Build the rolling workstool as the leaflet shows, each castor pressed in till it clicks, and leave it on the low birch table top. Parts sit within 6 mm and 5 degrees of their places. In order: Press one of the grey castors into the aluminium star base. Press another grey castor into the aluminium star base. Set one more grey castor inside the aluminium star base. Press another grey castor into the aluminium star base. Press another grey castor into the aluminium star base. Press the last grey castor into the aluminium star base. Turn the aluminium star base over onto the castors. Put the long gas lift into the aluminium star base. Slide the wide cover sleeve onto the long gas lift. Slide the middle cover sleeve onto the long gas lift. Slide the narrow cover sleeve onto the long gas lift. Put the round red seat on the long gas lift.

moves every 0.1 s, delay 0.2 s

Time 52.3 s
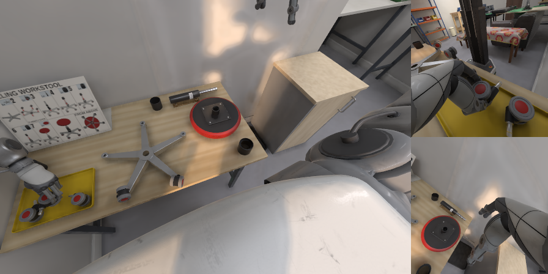C557 R548541378500600500459500591104t509490633i526612635m507613635r489543572e627530318 L340664285489591460403499525033t514475633i526425635m509426635r489456568e359581253 E475557

L524471531515501494500t507447474m492528486r500499497
L526477533517502494500t507447474r500499497
L528481534518502494500t508448474r500499497
L529483536519502495500t508448474r500499497
L531486538519502496500t508448474i497530489
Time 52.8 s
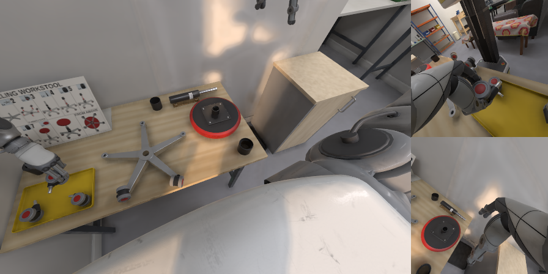C557 R547541378500600500459500591104t509490633i526612635m507613635r489543572e626530318 L353648303496598483404501528033t514475633i525425635m508426635r489455563e353570248 E475557

L532489539518503497500t508448474r500499499
L532491540518503497500t508448474r500499499
L532493540518502498500t507448474
L532495540518502498500t507448474
L533497541519503499500t507448474
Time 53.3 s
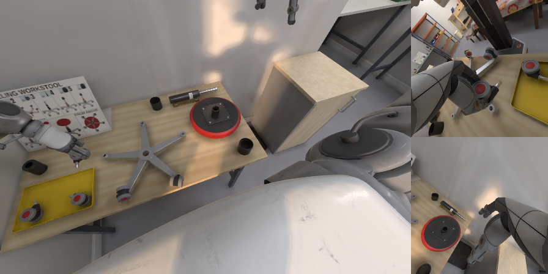C557 R547541378500600500459500591104t509490633i526612635m507613635r489543572e626530318 L370643325502599516405497532033t514475633i525425635m508426635r489454560e353570248 E475557

L533498540519503500500t507448474
L532500540519502501500t507448474
L532503540519502501500t507448474
L532505540519503502500t507448474
L531507538519503503500t507448474
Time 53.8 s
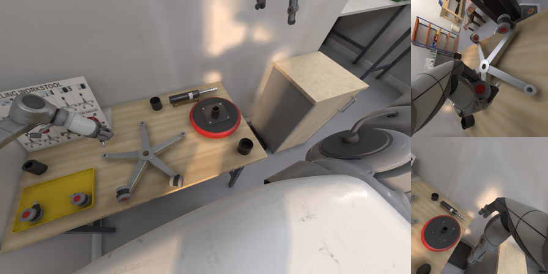C557 R547541378500600500459500591104t509490633i526612635m507613635r489543572e626530318 L388642349504588547407486534033t514475633i525425635m508426635r489454560e357575253 E475557

L530508536519502503500t507448474
L528510534519502504500t507448474
L526512530519502505500t507448474
L523514527519501505500t507448474
L520515523519501505500t507448474
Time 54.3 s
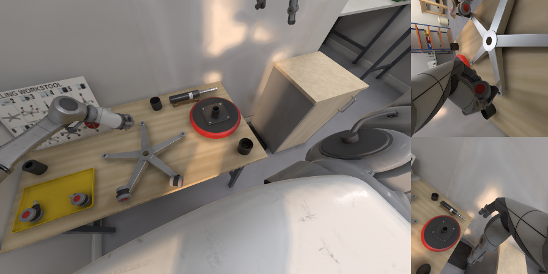C557 R547541378500600500459500591104t509490633i526612635m507613635r489543572e626530318 L404646370502567574410469531033t514475633i525425635m508426635r489454560e365585261 E475557

L517518519518501506500t507448474i497529489
L513522515516500506500t507448474
L510523511513500505500t507448474
L506516505508500504500t507448474
L502506501t507448474
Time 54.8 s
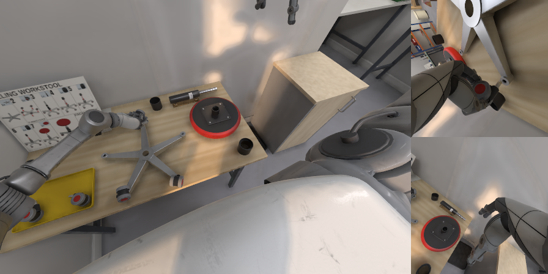C557 R547541378500600500459500591104t509490633i526612635m507613635r489543572e626530318 L413655382498541591414453520033t514475633i526425635m508426635r489454560e374599262 E475557

L500501500t507448474
Lt507448474
Lt507448474
L500499498501500500500t507448474
Lt507448474
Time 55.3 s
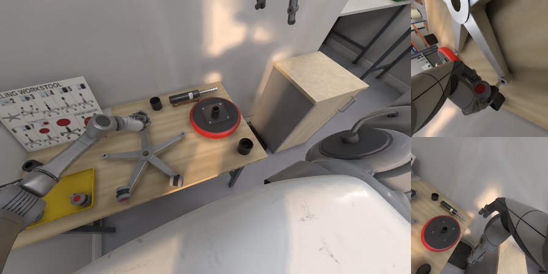C557 R547541378500600500459500591104t509490633i526612635m507613635r489543572e626530318 L414658384497537593415450518033t514475633i526425635m508426635r489454560e378604262 E475557

Lt507448474
Lt507448474
L499499499t507448474
L500491499501499500500t507448474
L501478500502496500500t507448474
L501476501504493500500t507448474
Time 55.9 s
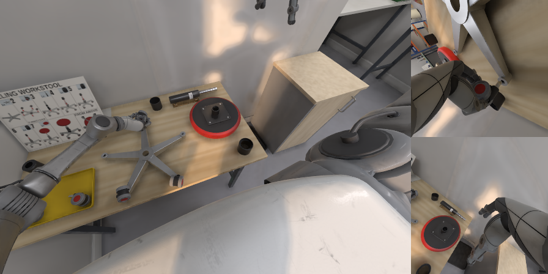C557 R547541378500600500459500591104t509490633i526612635m507613635r489543572e626530318 L414658383497536593415450517033t514475633i526425635m508426635r489454560e378604262 E475557

L501487503506490500500t507448474i497529490
L502504502506490499500t507448474
L502518501504493499500t507448474
L501520500503496500500t507448474i495528490
L500511499t507448474m497529486
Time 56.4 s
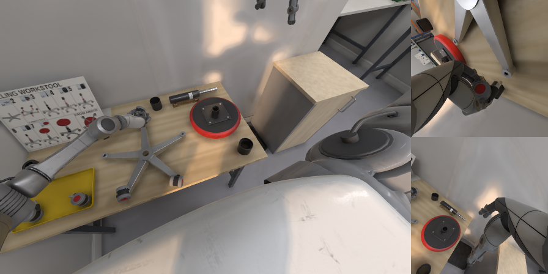C557 R547541378500600500459500591104t509490633i526612635m507613635r489543572e626530318 L414653385483529594414449500033t514475633i527425635m509426635r489454560e374600262 E475557

Lt507448474
Lt507448474i497529489m499528486
Lt507449475i496531489m505521490
Lt506450475
Lt506451475m503522488
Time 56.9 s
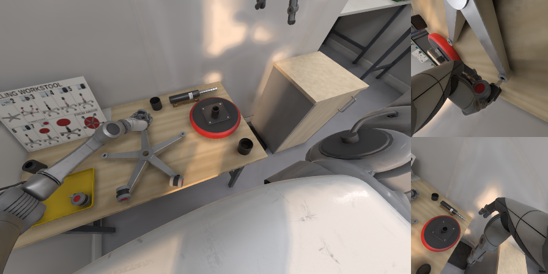C557 R547541378500600500459500591104t509490633i526612635m507613635r489543572e626530318 L415658385481527594414449497029t515473633i527424635m502431634r489454560e378605261 E475557

Lt506451475m501523487
Lt505451476i494532488
Lt505452476
L499498498t505451476i496533488m504521489
Lt505451475i498534487
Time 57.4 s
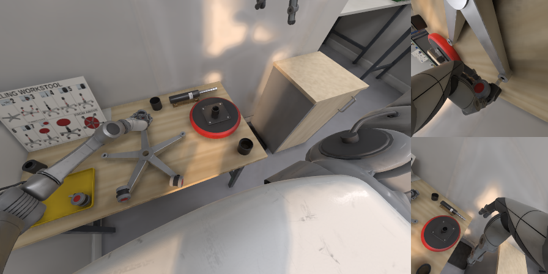C557 R547541378500600500459500591104t509490633i526612635m507613635r489543572e626530318 L415658385481527594414449497029t515472633i525423636m501431634r489454560e378605261 E475557

Lt504451475
Lt504451476i495533488
L501499499t504452476i488530489
L501500500504500500500t504453476i487533487m502516491
L500501501507500501500t503456478i490537486
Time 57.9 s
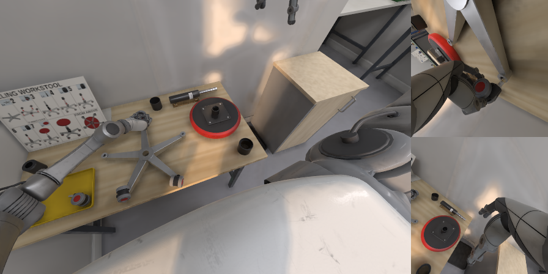C557 R547541378500600500459500591104t509490633i526612635m507613635r489543572e626530318 L414658385481527594414449497025t515469632i533422636m503435633r489454560e378605261 E475557

L500501501509500501500t503455477
L500501500509500501500t504455477
L499503499t504455477i485536486
L499504499502499500500t504456477i485537485
L500506499t504455477i485537485
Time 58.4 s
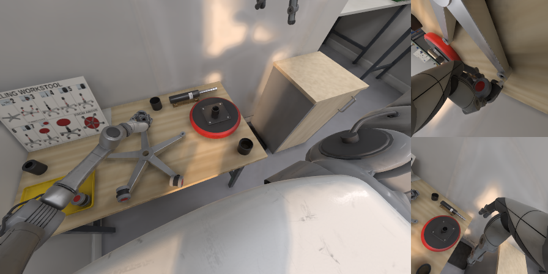C557 R547541378500600500459500591104t509490633i526612635m507613635r489543572e626530318 L414659386481515597414449491024t516469632i536423635m506434633r489454560e385615255 E475557

L500508498t504455477
L500512497t505455477i486538484
L498516498t505455477i492537485m499516492
L500513500t505455477m499515492
L502513499t505455477
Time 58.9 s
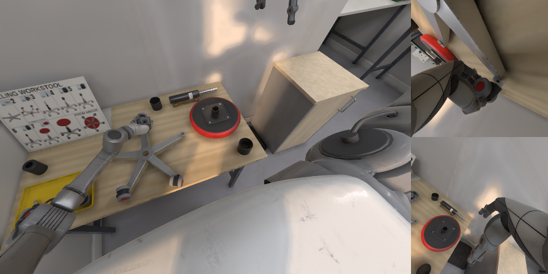C557 R547541378500600500459500591104t509490633i526612635m507613635r489543572e626530319 L414663386480514597415449490024t515469632i527423636m507435633r489454560e390620254 E475557

L502515498t505454476m500514493
L499518498t506452475i495530489m500516491
L497517498t507450475
L496515498t507450474
L495509498t507450474
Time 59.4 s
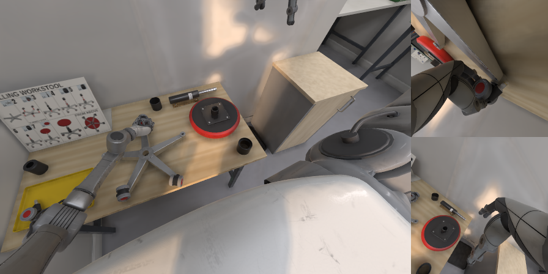C557 R547542379500600500459499591104t509490633i526612635m507613635r489543572e625530320 L414667388481513597416447490024t515473633i526427635m508438632r489454560e395624256 E475557

L496502498t507449474
L497495499t507450475
L498490499t507451475
L500490499t507450474i496534487m497516493
L501493498t506456476i495541483m498506500
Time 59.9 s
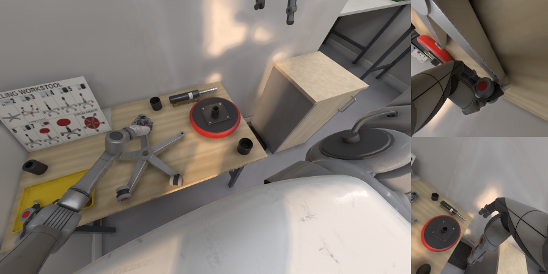C557 R547542379500600500459500591104t509490633i526612635m507613635r489543572e625530319 L414665387480514597415448490014t516466631i525425635m508445628r489454560e393622254 E475557

Lt504468481i496531488m499507499
Lt502476485i495525489m500507498
Lt502475484i495526489m500507497
Lt503473482i494529487m499507497
Lt503473481
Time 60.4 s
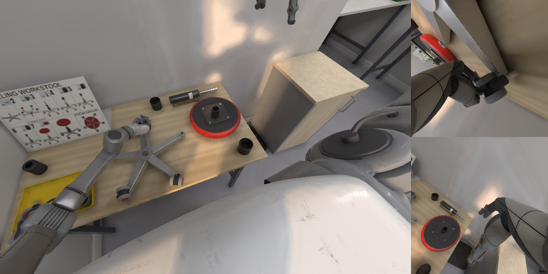C557 R547541378500600500459500591104t509490633i526612635m507613635r489543572e626530318 L414663386481514597414449490000t521442625i525438634m505458625r489454560e391621254 E475557

Lt503472480i494531485m499504498
L500499499t504471479i492531485m500505498
Lt504470479
Lt504470478i492532484
Lt504469477i491532484m499504498
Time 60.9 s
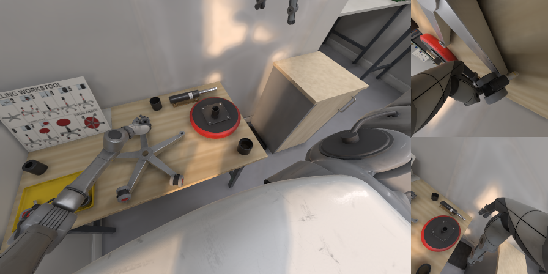C557 R547541378500600500459500591104t509490633i526612635m507613635r489543572e626530318 L414663387481514597414449490000t520442626i527439636m505463624r489454560e391621254 E475557

L499499498t504469477i490533484
Lt504468476
L501497499t504468476i490534483m500503498
L503494501t504467476i489533483
L504489502t502477484i492525488m501494503r500500502
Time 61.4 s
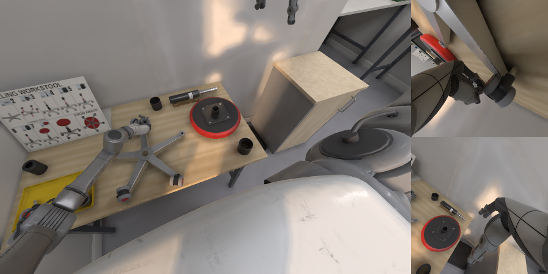C557 R547541378500600500459500591104t509490633i526612635m507613635r489543572e626530318 L414663386481514597414449490000t520441627i528439637m504465623r489454560e391620254 E475557

L505484503t496506501i498501498m502471511r500501505
L505478501t492539506i499478499m502454512r500503508
L503474497t492548506i500475499m501454508r500501506
L501471492t493539504i500474499r500501506
L500472489i499487499m500486500r500501504
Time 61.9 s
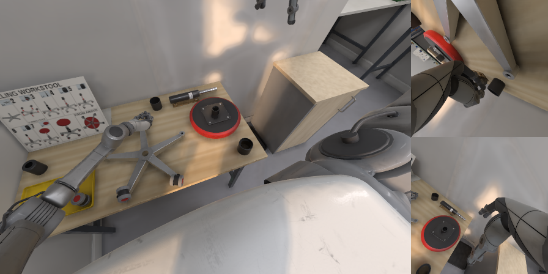C557 R547541378500600500459500591104t509490633i526612635m507613635r489543572e626530318 L417655387480514597415449490015t517461632i527429636m507431634r489456566e385615257 E475557

L498478489
L498485491
L499491494
hold
hold
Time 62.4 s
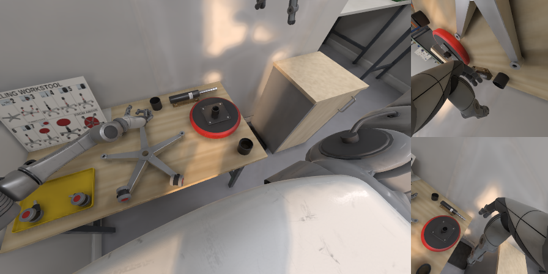C557 R547541378500600500459500591104t509490633i526612635m507613635r489543572e626530318 L416645383480514597414449490063t512489634i526410635m507410635r489457571e370596260 E475557

hold
hold
hold
L501498498
hold
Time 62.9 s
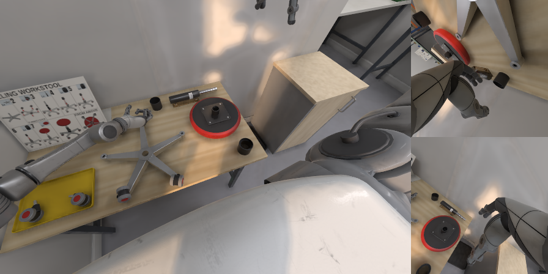C557 R547541378500600500459500591104t509490633i526612635m507613635r489543572e626530318 L416644383481514597414449490063t512489634i526409635m507410635r489457571e370595260 E475557

L501498498
hold
hold
L495484487499501501500e490494490
L489471476497503503500
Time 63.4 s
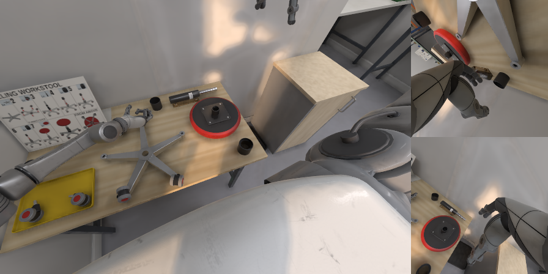C557 R547541378500600500459500591104t509490633i526612635m507613635r489543572e626530318 L416644383481514597414449490063t512489634i526409635m507410635r489457571e369594260 E475557

L486474472494507506500
L487483473492511509500
L487490474490512511500
L487492474490512511500
L486494473490512511500
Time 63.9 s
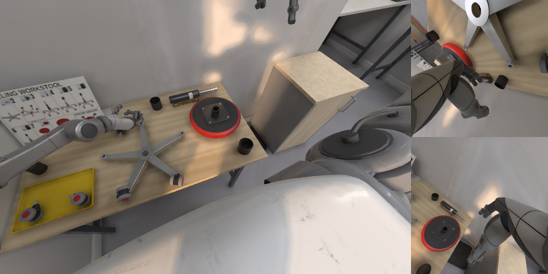C557 R547541378500600500459500591104t509490633i526612635m507613635r489543572e626530318 L410635372490522597420440506063t512489634i526409635m507409635r489457571e360584253 E475557

L485495471489512511500
L484496470489511512500
L483497468489511512500
L483497467489511512500
L483499466489511512500
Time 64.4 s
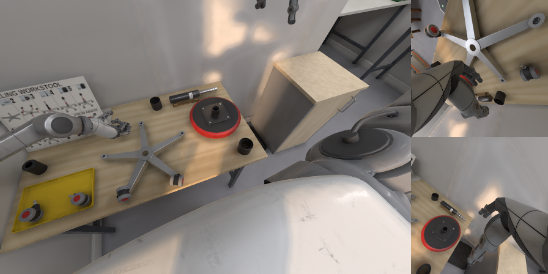C557 R547541378500600500459500591104t509490633i526612635m507613635r489543572e626530318 L402633356504539592439428534063t512489634i526409635m507409635r489457571e353571247 E475557

L482500466489510512500
L482501465488510512500
L482501464488510512500
L482503464488509512500
L482503464488509513500
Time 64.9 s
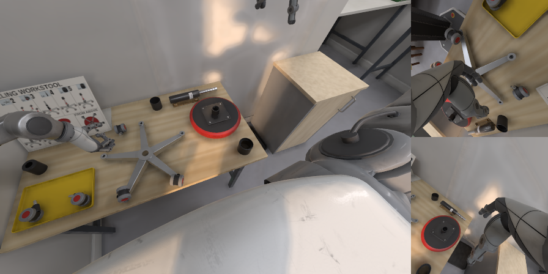C557 R547541378500600500459500591104t509490633i526612635m507613635r489543572e626530318 L393634338510559581465426558063t512489634i526409635m507409635r489457571e349560240 E475557

L482504464488509513500
L482505465488509513500
L483507464487508513500
L483507465487508513500
L484507467487508513500
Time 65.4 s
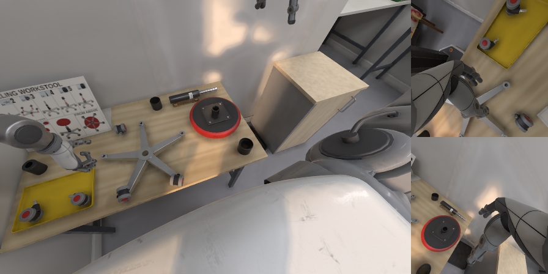C557 R547541378500600500459500591104t509490633i526612635m507613635r489543572e626530319 L383637318506576565494435576063t512489634i526409635m507409635r489457571e347551236 E475557

L485508468487507513500
L486509469488507513500e502496508
L487510470488507514500
L487510472487507514500
L489511475486506514500
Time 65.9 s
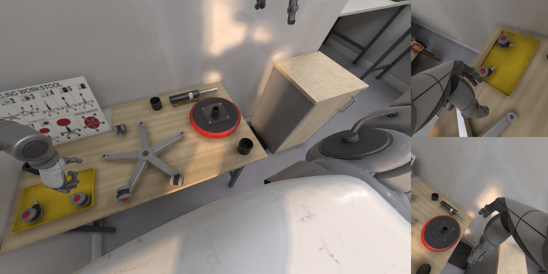C557 R547541378500600500459500591104t509490633i526612635m507613635r489543572e626530318 L374642301494588547519455587063t512489634i526409635m507409635r489457571e347548236 E475557

L490512477487506514500
L492513479487506514500e506508523
L493513482487505514500e508508528
L494516486488504513500e509513528
L496519488490504511500
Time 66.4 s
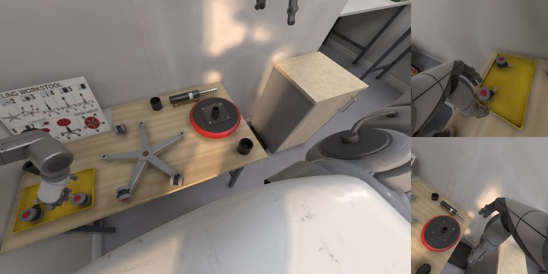C557 R547542378500600500459500591104t509490633i526612635m507613635r489543572e626530318 L367649288475593528538483591063t512489634i526409635m507409635r489457571e349551243 E475557

L498513491493502507500
L499505495
L500501498
hold
hold
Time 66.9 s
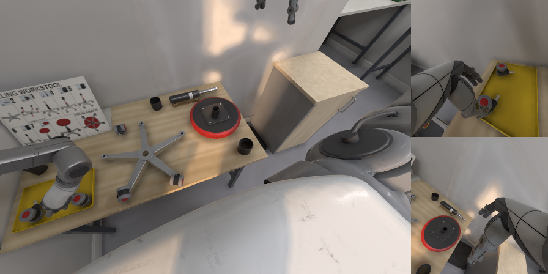C557 R547541378500600500459500591104t509490633i526612635m507613635r489543572e626530318 L365655283463591517543500590063t512489634i526409635m507409635r489457571e352556252 E475557

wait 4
L499500500
hold
hold
hold
L501517498
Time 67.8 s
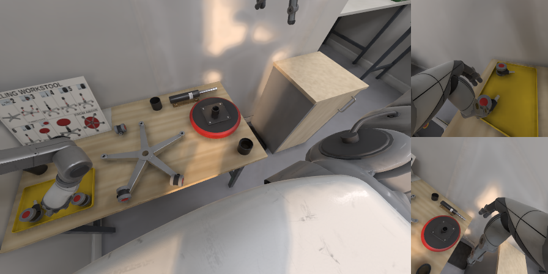C557 R547541378500600500459500591104t509490633i526612635m507613635r489543572e626530318 L365655283463591517543500591063t512489634i526409635m507409635r489457571e353556253 E475557

L501533498t501497500i500502500m500502500
L501535498t501493500i500505500m500505500
L501528499
L501516499i500505500m500505500
L500504498t500497500i500505500m500505500
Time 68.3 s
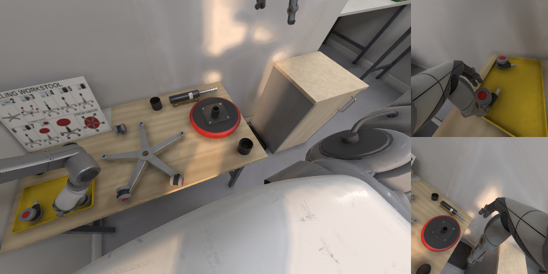C557 R547541378500600500459500591104t509490633i526612635m507613635r489543572e626530318 L365668283463591517542500591056t513484634i526413635m507413635r489457571e355564255 E475557

Lt500497500i500505500m500505500
Lt500497500i500505500m500504500
Lt500501500i500505500m500504500
Li499500500m500505500
Lt501489499i499505499m500504499
L500500499t503465492i498515497m500512496r500499497
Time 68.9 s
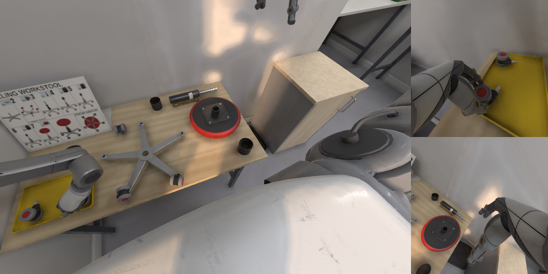C557 R547541378500600500459500591104t509490633i526612635m507613635r489543572e626530318 L365670283463591517543500591046t513482634i526419636m507420635r489457571e356567255 E475557

Lt506448479i497525492m499521491r500500497
Lt507445475i497529491m499525489r500500497
L501496500t507445474i497532489m499528488r500500497
L505480503t507446474r500500497
L510464507t507446474r500500497
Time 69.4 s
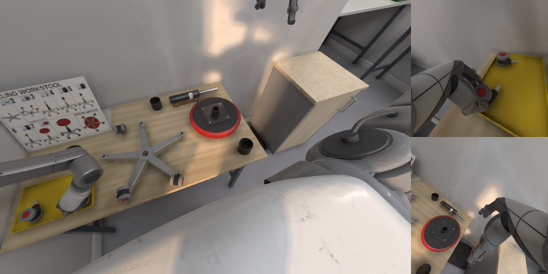C557 R547541378500600500459500591104t509490633i526612635m507613635r489543572e626530318 L365670283463591517543500591041t514478634i525420635m506421635r489457568e356567255 E475557

L518458513501499497500t507446474r500499497
L524460519502498494500t507446474r500499497
L528467523503497489500t507446474r500499497
L530474525504496485500t507446474
L532480527504496483500t507446474m499527489r500499498
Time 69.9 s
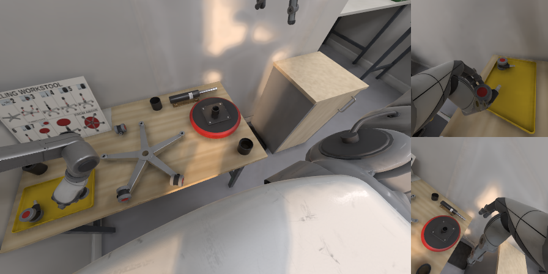C557 R547541378500600500459500591104t509490633i526612635m507613635r489543572e626530318 L373654289467593518541497591040t514478634i527421635m506422635r489456563e354558257 E475557

L534483528505496483500t507446474
L536486529505496483500t507446473r500498499
L538489530505496483500t507446473
L538492531506496483500t507446473e508506514
L538494531506497483500t507446473
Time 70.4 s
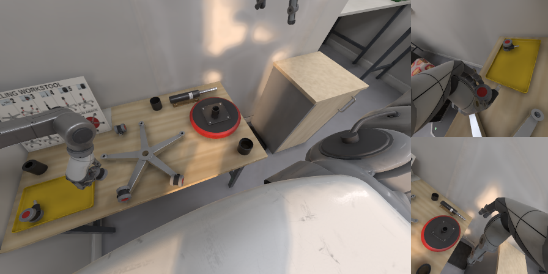C557 R547541378500600500459500591104t509490633i526612635m507613635r489543572e626530318 L392643304494597523531479593040t514478634i527421635m506422635r489454560e356555260 E475557

L539496531506497484500t507446473i495532489
L539498531506496484500t507446474
L539499531506496484500t507446474
L539501531506496484500t507446474
L540504531506496483500t507446474
